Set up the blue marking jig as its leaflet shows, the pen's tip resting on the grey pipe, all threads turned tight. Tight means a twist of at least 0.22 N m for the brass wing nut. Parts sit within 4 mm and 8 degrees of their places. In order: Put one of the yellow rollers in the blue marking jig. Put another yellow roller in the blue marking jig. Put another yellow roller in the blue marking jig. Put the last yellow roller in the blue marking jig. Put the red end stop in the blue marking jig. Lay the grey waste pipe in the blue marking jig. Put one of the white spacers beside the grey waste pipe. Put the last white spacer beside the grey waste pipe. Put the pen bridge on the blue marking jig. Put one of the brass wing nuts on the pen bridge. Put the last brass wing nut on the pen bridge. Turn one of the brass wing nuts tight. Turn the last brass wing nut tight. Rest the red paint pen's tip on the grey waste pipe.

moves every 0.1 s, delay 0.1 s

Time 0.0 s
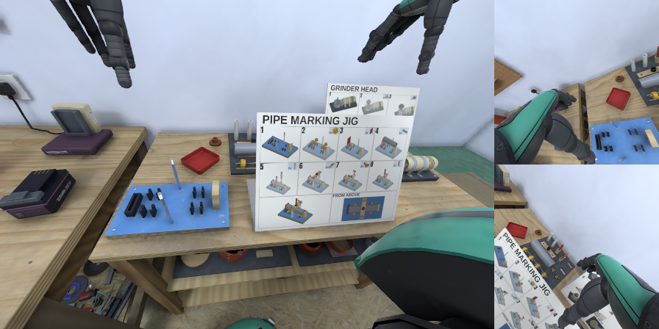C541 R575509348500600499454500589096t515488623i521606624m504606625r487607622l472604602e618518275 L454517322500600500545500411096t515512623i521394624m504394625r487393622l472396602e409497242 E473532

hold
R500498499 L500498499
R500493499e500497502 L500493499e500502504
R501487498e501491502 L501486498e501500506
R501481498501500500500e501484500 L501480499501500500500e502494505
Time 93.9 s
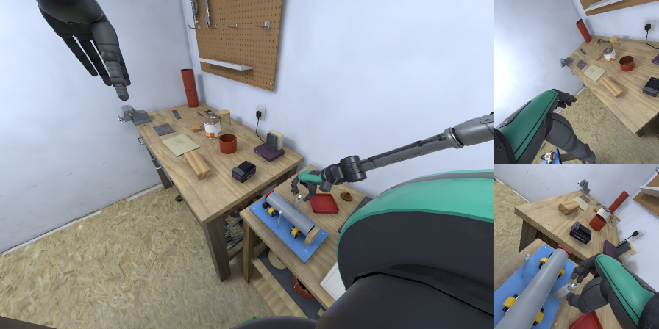C539 R555619355493600498437497578028t515525625i523568625m507568625r490540566l478539559e604506292 L441521335500600499550500413096t515512623i521394624m504394625r487393622l472396602e409520258 E470538

R546487499499514499500
R554496500499516499500
R556500500499517499500
R555502500499517499500
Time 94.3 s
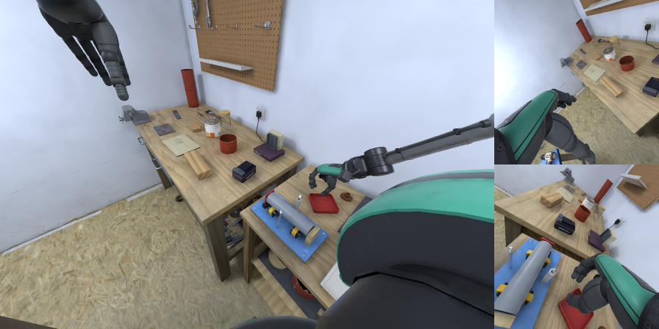C539 R570614355494600499452498587028t515525625i523568625m507569625r490540566l478539559e606501286 L441521335500600499550500413096t515512623i521394624m504394625r487393622l472396602e409520259 E470538

R554503499500517498500
R553503499500517498500
R554503499500517498500
R554503500499517498500
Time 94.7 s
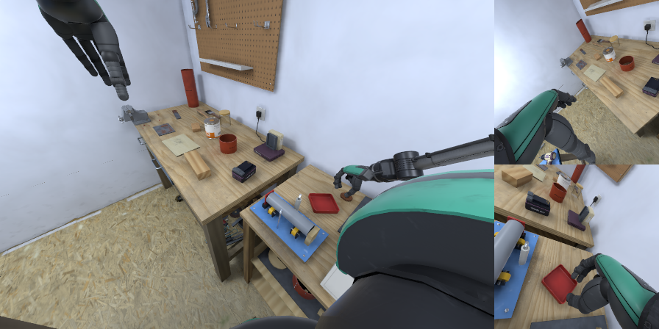C539 R593615355495600500474499597028t515525625i523568625m507569625r490540566l478539559e609502279 L441521335500600499550500413096t515512623i521394624m504394625r487393622l472396602e409520258 E470538

R554503500499517499500
R554503500500516499500
R554503500500516498500
R553504500500517498500
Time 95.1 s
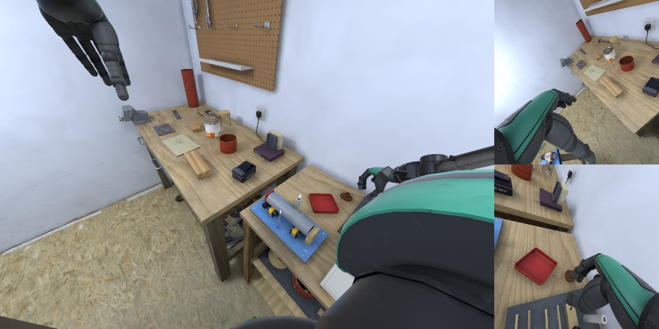C539 R619617355497600500501500600028t515525625i523568625m507569625r490540566l478539559e610504279 L441521335500600499550500413096t515512623i521394624m504394625r487393622l472396602e409520258 E470538

R553505499500517498500
R553507499500517498500
R550510500499516498500
R537516500499512499500
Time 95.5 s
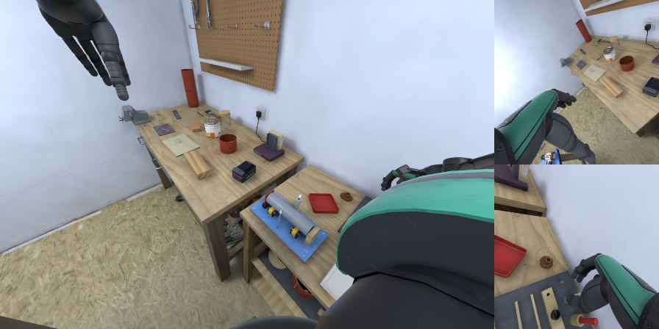C539 R641619355499600500526501597028t515525625i523568625m507569625r490540566l478539559e610509284 L441521335500600499550500413096t515512623i521394624m504394625r487393622l472396602e409520258 E470538

R522519501500507499500
R509514501
hold
R500499500
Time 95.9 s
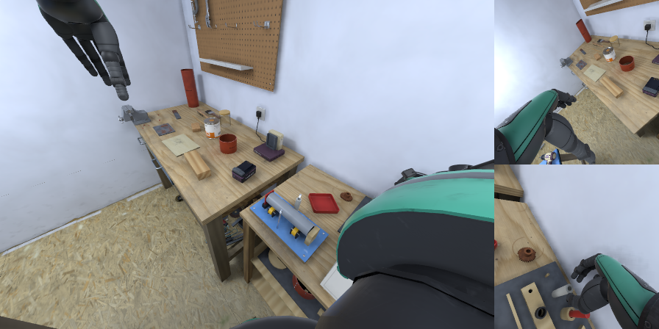C539 R650626355499600499534501594028t515525625i523568625m507569625r490540566l478539559e611515286 L441521335500600499550500413096t515512623i521394624m504394625r487393622l472396602e409520258 E470538

hold
R500501500
R500508500
R500515499
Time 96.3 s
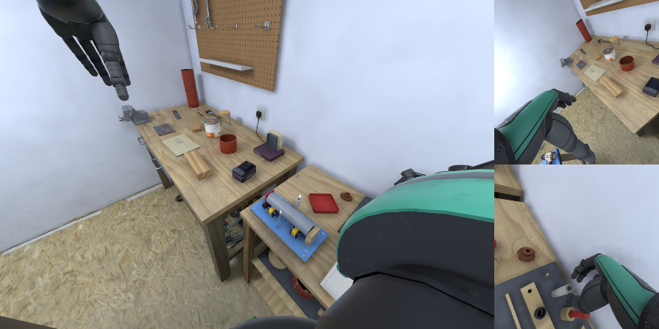C539 R650626355500600499534501594028t515525625i523568625m507569625r490540566l478539559e612515286 L441521335500600499550500413096t515512623i521394624m504394625r487393622l472396602e409520258 E470538

R500517499
R501514500
R500509500
hold
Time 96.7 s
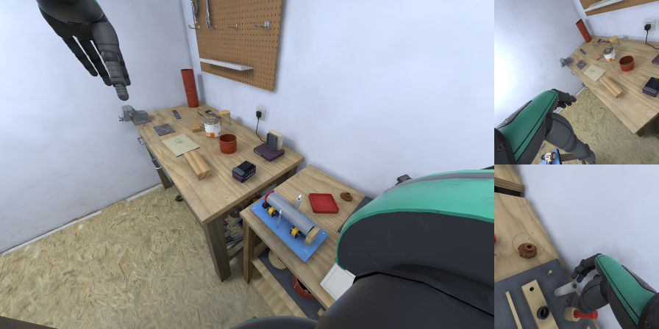C539 R650632355500600499534501594028t515525625i523568625m507569625r490540566l478539559e613521286 L441521335500600499550500413096t515512623i521394624m504394625r487393622l472396602e409520258 E470538

hold
Rt500504500i500499500m500497500
Rt500506500i500497500m500495500
hold
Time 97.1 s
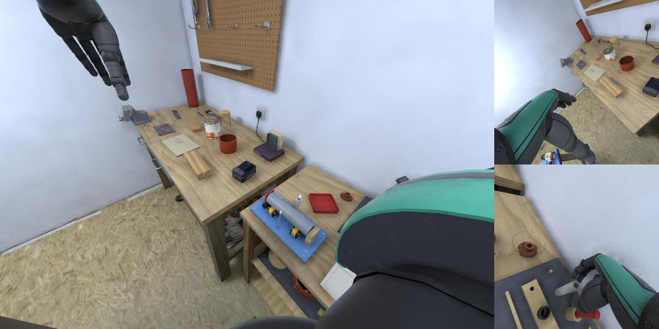C539 R650633355500600499534501594025t515527625i523568625m507567625r490540566l478539559e613521286 L441521335500600499550500413096t515512623i521394624m504394625r487393622l472396602e409520258 E470538

Rt500505500i500497500m500495500
Rt500505500i500497500m500495500
Ri500497500m500495500
Rt500500499i500496501m499500500
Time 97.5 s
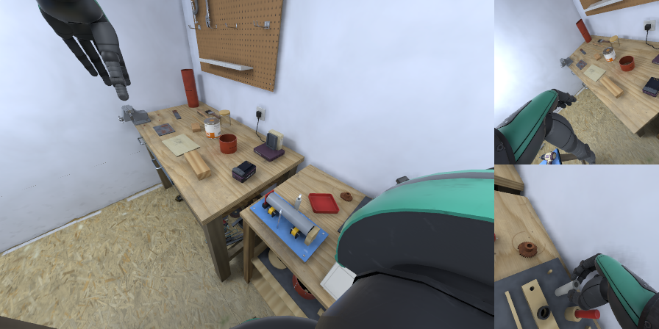C539 R650633355500600499534501594016t515532625i523564625m507562625r490540566l478539559e613521286 L441521335500600499550500413096t515512623i521394624m504394625r487393622l472396602e409520258 E470538

Rt500500499i500496500
Ri500495500
Rt500506499i500499499m500497499
Rt501512497i499497498m500494498r500500497l501500498
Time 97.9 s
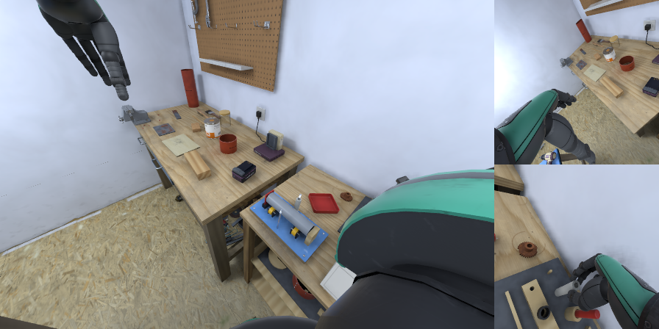C539 R650633355500600499534501594015t515531624i524560626m506562625r490540566l478539559e613521286 L441521335500600499550500413096t515512623i521394624m504394625r487393622l472396602e409520258 E470538

Rt501510498i499498499
Rt501509498i499496499l501501497
Rt501510497i499494498m500495498r500500497
Rt501511497m500494498l501500498
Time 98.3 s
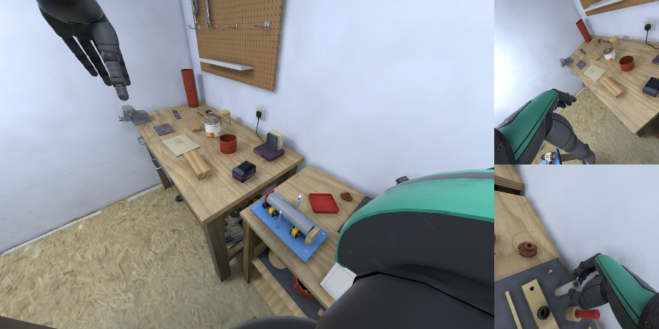C539 R650633355500600499534501594012t516534624i523562625m506560625r491540563l479540557e613521286 L441521335500600499550500413096t515512623i521394624m504394625r487393622l472396602e409520258 E470538

Rr500500497l500500498
Rr499500497l500500498
R500497500l500500498
R500487500r500501497l500501498
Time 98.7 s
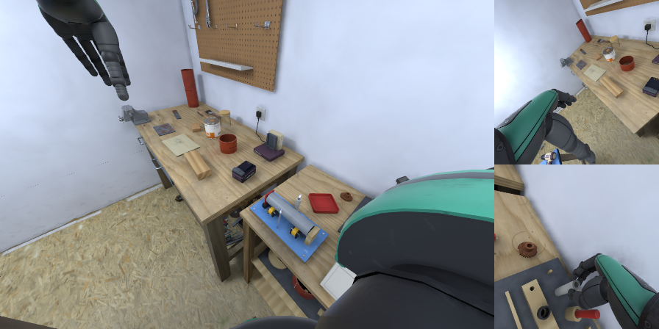C539 R650633355500600499534501594012t516534624i523561625m506560625r490540559l479540554e613521286 L441521335500600499550500413096t515512623i521394624m504394625r487393622l472396602e409520258 E470538

R497476499500499500500e496479495
R484470497500494500500
R468470495500488500500r499501498l500501498
R456475493500483500500t500513495m500494497
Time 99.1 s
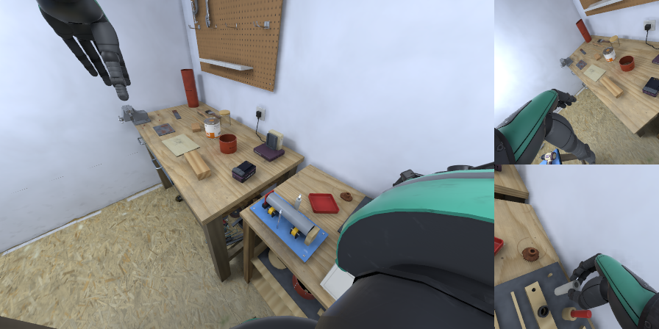C539 R646623354500600499529501596012t516534624i523561625m506560625r490541557l479541552e612514283 L441521335499600499550500413096t515512623i521394624m504394625r487393622l472396602e409520258 E470538

R451481493500481500500t500515495i499493498m500493497r499501499
R449486493500481501500t501516494m500492496r500502499
R449488493500481501500i499492498
R449489492500480501500r500501500
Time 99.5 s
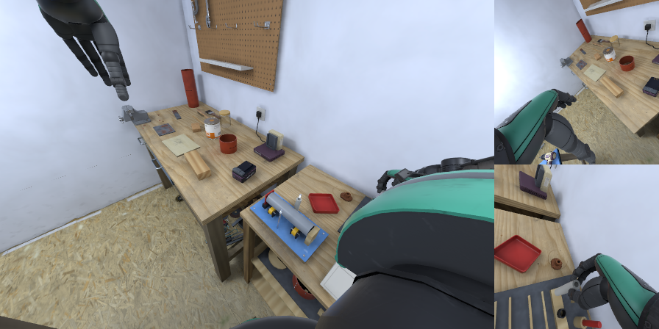C539 R623615351501600500500500600011t516535624i524561625m506560625r490543556l478542551e610502275 L441521335500600499550500413096t515512623i521394624m504394625r487393622l472396602e409520258 E470538

R449489492500480501500
R449490492500480501500
R449490493500480501500
R449489493500480500500
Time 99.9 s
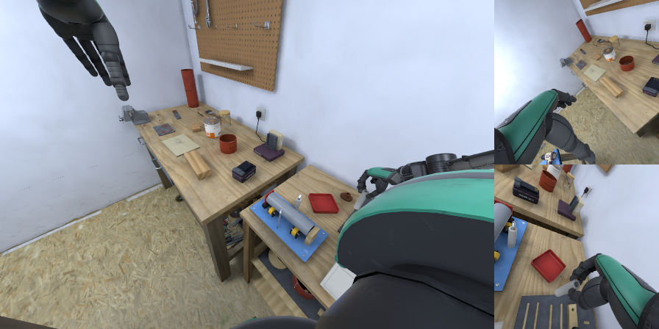C539 R602610348500600501471499596011t516534624i524561625m506560625r490543556l478542551e608497272 L441521335499600499550500413096t515512623i521394624m504394625r487393622l472396602e409520258 E470538

R449489492500481500500
R449490492500481501500
R449490492500481501500
R450489493500481501500t500514496i499493498m499493497
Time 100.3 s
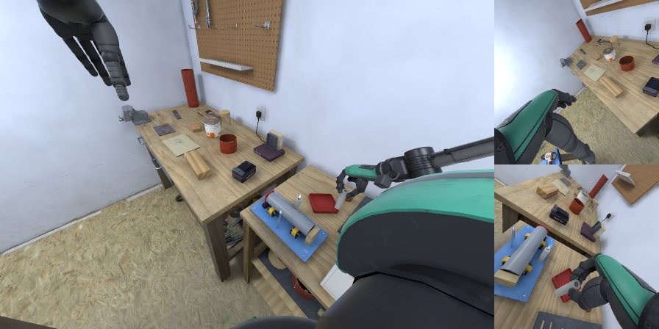C539 R581606344500600501446499584011t516534624i524561625m506560625r490543556l478542551e604492274 L441521335499600499550500413096t515512623i521394624m504394625r487393622l472396602e409520258 E470538

R450489493500481501500t500512496i499494498
R450490493500481501500t500510497i499495498m500494498
R449490493500480500500
R449490493500481500500t500512496i499494498
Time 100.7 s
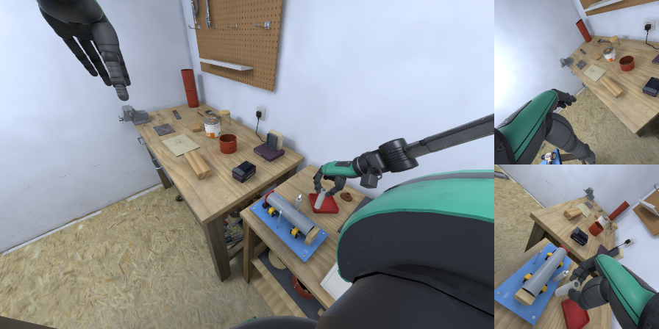C539 R560602341500600501425499566011t515534624i524561625m506560625r490543556l478542551e598488279 L441521335499600499550500413096t515512623i521394624m504394625r487393622l472396602e409520258 E470538

R449490492500481501500
R450490492500481501500t500513496m499493497
R452491493500481501500t501515495i498493498m499492496
R462498495500485501500t501516495i498492498m499491496
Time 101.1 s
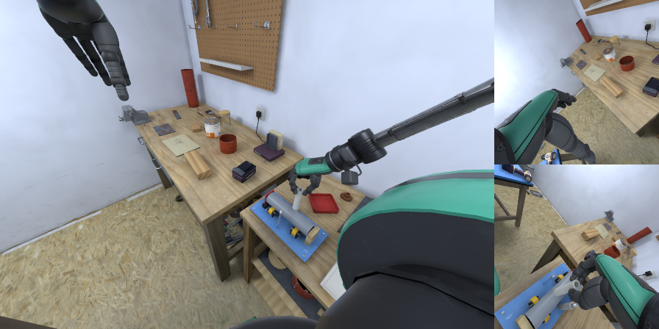C539 R541598338499600501411499546011t515534624i524561625m506560625r490543556l478542551e593485284 L441521335499600499550500413096t515512623i521394624m504394625r487393622l472396602e409520258 E470538

R474504497500490501500
R487504498
Rt501510497i499495498m500494498
R500500500
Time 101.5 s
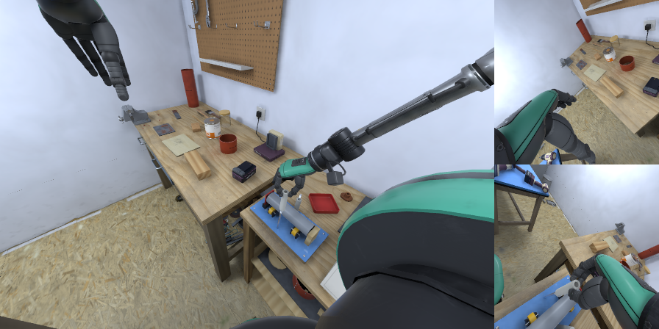C539 R532599337499600500406499535011t515534624i524561625m505560625r490543556l478542551e589486290 L441521335500600499550500413096t515512623i521394624m504394625r487393622l472396602e409520258 E470538

hold
hold
R500501500
R500502500500500501500
R500502500
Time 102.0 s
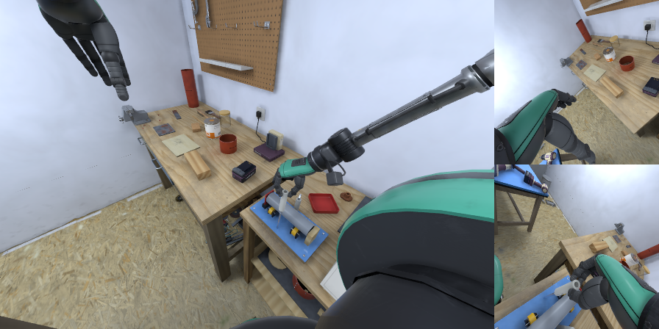C539 R532599337498600500406498535011t516534624i524561625m506560625r490543556l478542551e590486291 L441521335500600499550500413096t515512623i521394624m504394625r487393622l472396602e409520258 E470538

R500503500
R501504500
R500505500
R500504500
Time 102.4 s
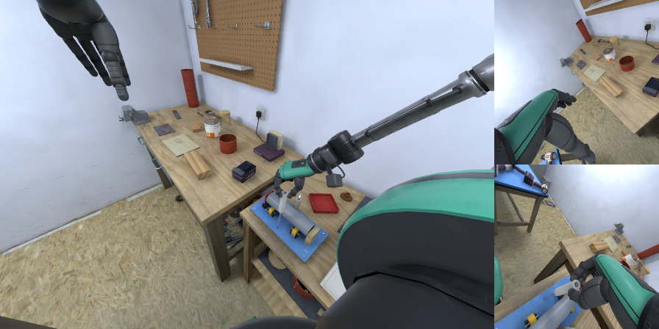C539 R532601337497600501406497535011t516534624i524561625m506560625r490543556l478542551e591488291 L441521335500600499550500413096t515512623i521394624m504394625r487393622l472396602e409520258 E470538

Rt499510497
hold
R500499499
R500501499
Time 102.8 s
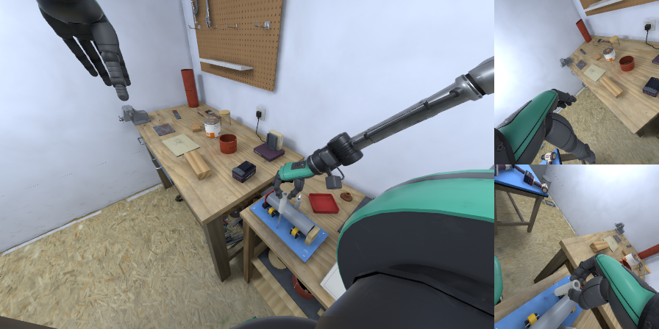C539 R532602337497600500406497535011t515534624i524561625m506560625r490543556l478542551e591489292 L441521335500600499550500413096t515512623i521394624m504394625r487393622l472396602e409520258 E470538

R500513500
R500525500
R500532500
R500532501t500512496i499494498m500493496
